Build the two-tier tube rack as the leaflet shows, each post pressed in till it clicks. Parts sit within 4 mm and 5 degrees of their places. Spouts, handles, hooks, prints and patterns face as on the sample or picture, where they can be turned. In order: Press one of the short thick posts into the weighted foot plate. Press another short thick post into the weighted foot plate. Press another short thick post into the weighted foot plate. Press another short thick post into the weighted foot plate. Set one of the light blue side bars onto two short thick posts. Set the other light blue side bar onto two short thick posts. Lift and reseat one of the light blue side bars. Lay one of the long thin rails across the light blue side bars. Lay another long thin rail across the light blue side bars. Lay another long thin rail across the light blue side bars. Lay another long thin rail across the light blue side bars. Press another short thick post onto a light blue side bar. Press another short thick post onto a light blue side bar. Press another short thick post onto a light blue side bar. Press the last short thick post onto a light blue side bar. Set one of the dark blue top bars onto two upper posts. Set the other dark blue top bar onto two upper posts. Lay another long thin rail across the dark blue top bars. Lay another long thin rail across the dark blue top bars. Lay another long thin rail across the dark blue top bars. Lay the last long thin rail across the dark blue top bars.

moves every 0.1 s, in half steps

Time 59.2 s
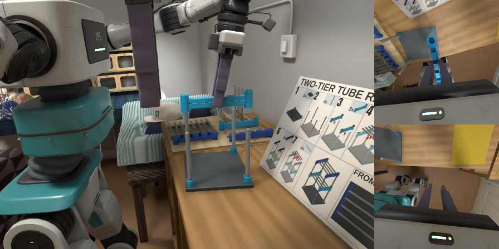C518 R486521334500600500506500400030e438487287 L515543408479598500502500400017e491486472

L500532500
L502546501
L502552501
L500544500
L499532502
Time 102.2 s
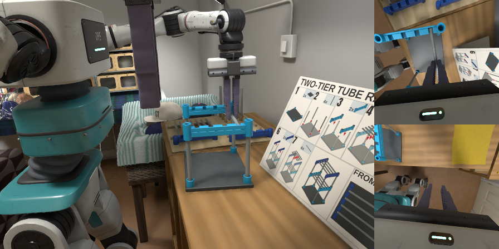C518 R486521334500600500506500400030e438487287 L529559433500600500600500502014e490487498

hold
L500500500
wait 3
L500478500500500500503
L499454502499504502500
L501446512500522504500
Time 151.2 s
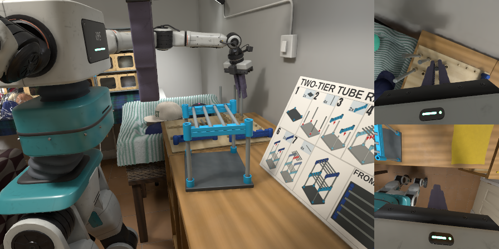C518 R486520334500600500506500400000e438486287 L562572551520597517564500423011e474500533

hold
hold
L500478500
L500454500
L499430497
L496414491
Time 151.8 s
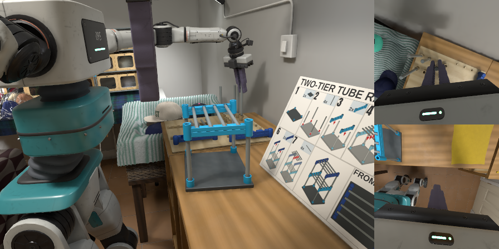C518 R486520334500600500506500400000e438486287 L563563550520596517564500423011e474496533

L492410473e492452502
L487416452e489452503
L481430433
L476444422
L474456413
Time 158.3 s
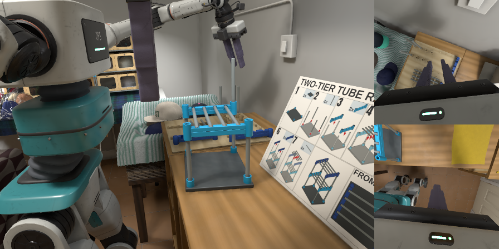C518 R486520334500600500506500400000e438486287 L551531516530592525564500423030e465480538

L522542595506500494500
L523542594506500494500
L523544594506500494500
L523544594504500493500
L523544594504500493500
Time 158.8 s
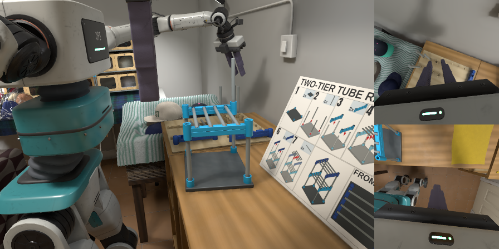C518 R486520334500600500506500400000e438486287 L557545545535589529563500423030e461488544

L521544588505500496500e497518505
L520544578505500496500e502514501
L516538556
L509530534502500496500
L504516514
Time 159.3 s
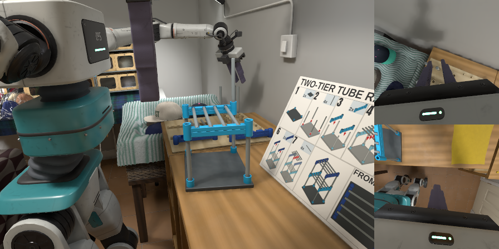C518 R486520334500600500506500400000e438487287 L562555563538587531563500423030e461492545

hold
hold
hold
L503516499
L503534499
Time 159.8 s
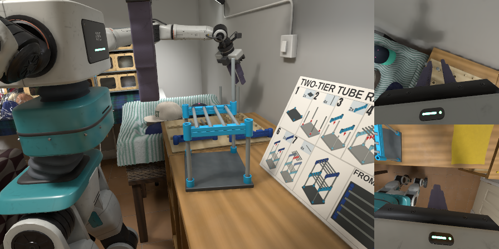C518 R486519334500600500506500400000e438486287 L562557563539587532563500423030e461493545

L501548498
L501554498
L500548500
L500534500
L500518500
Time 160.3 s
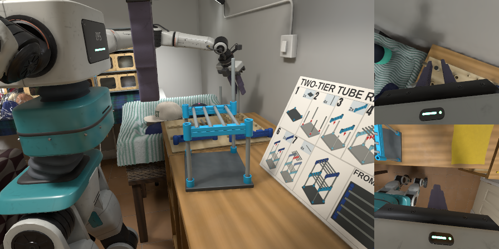C518 R486520334500600500506500400000e438486287 L562569563539587532563500423030e462498544

hold
hold
L500500500500498500470
hold
hold
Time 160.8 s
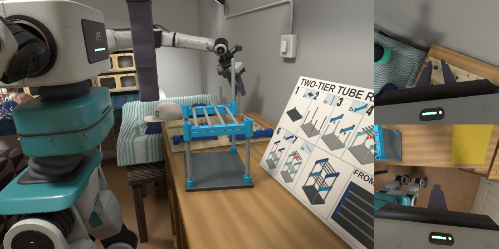C518 R486520334500600500506500400000e438486287 L562570563538587532564500423030e462498544

hold
hold
hold
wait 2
L500476500
L500450500
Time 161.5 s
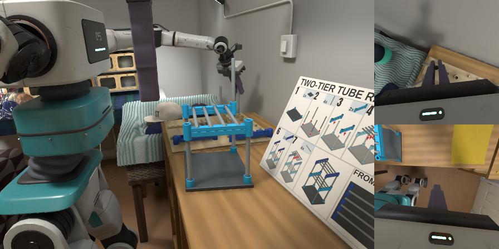C518 R486520334500600500506500400000e438486287 L562567563538587532564500423011e462497544

L499422497
L498406490499502502500
L500412462500510504500
L503432427500518504500
L502454402499522506500
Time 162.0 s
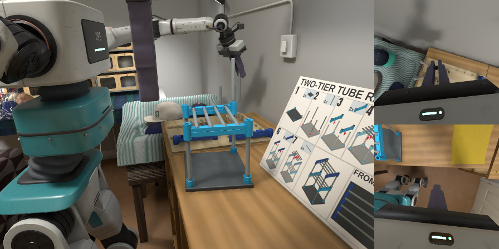C518 R486520334500600500506500400000e438486287 L562546552539588528557501418011e461489544

L501470392498524508500
L503478388496526507500e517476482
L503480388497526505500e517480482
L501480387497526505500e520486479
L500482389497526505500e521490477
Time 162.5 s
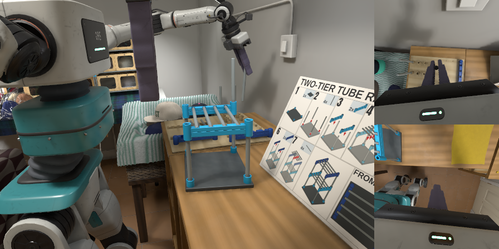C518 R486519334500600500506500400000e438486287 L563540521539590517535502406011e466484539

L498480388498526504500e523486474
L497480387498526504500e521484473
L495480386496528503500
L491480389496528503500
L488480390497526501500
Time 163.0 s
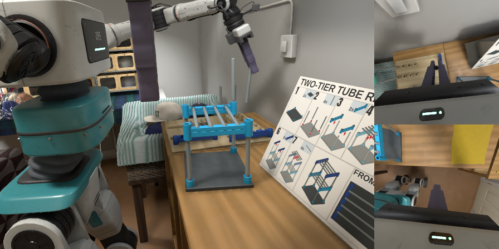C518 R486520334500600500506500400000e438486287 L561534491540591505510501401011e472481531

L487478389498526499500
L484480390498528499500
L481480390497528501500
L479480391496526498500
L474478391496526498500e518484462
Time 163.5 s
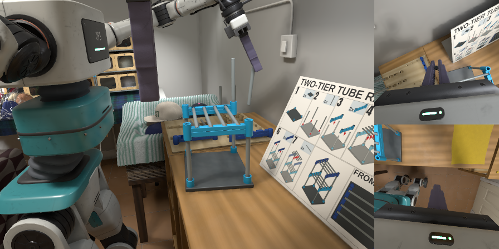C518 R486520334500600500506500400000e438486287 L556529460541591493485499401011e478478522

L471478392497526496500e516482461
L471478392497528496500e514482460
L469480393497528496500e516486457
L468478395497526496500
L466478394498526495500
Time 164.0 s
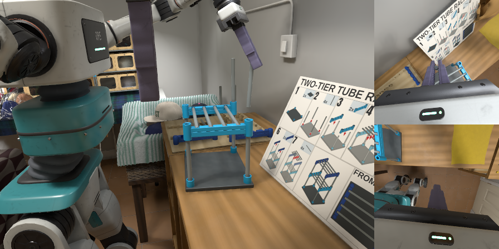C518 R486519334500600500506500400000e438486287 L547523431541589481460499408011e483473510

L468480395497526494500
L470482395497524494500
L472488404498522495500
L479502430498518495500
L488514459497512496500
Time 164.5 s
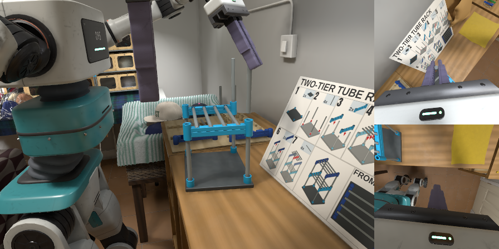C518 R486520334500600500506500400000e438486287 L540520407541587472443500418011e486472496

L493514483
hold
L500500500
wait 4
L501500503
hold
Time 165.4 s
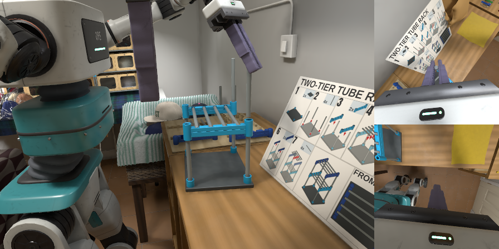C518 R486520334500600500506500400000e438486287 L540522406540587471442500419011e487473496

L500500500
hold
hold
L501504498
L504510497
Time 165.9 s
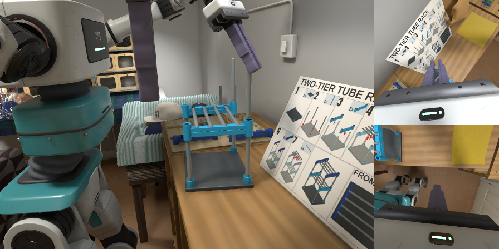C518 R486520334500600500506500400000e438486287 L540522406540587471442500419011e487473495

L504514497
L501518498
L500524500
L500530500
L500528500
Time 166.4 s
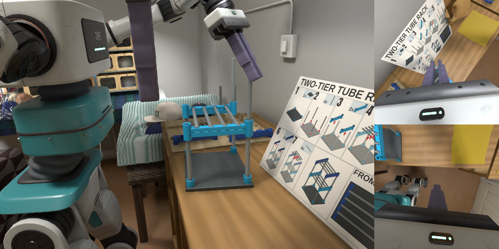C518 R486520334500600500506500400000e438486287 L540527405540587471442500419011e488475496

L499526502
L499530502
L502534501502500501500
hold
L502534501
hold
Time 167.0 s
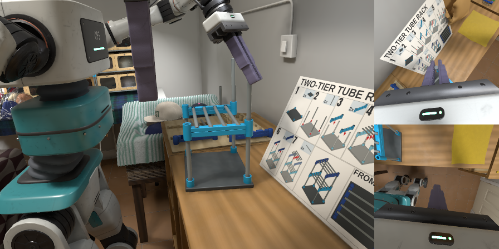C518 R485519334500600500506500400000e438486287 L540528405542586470442500419011e488476496

hold
L502524501
L502516501
L502508501
L502504501502500501515
L500502500502500501500
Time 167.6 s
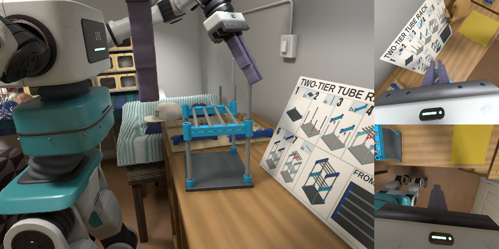C518 R486520334500600500506500400000e438486287 L540528405541586471442500419011e488476496

hold
hold
hold
hold
hold
hold
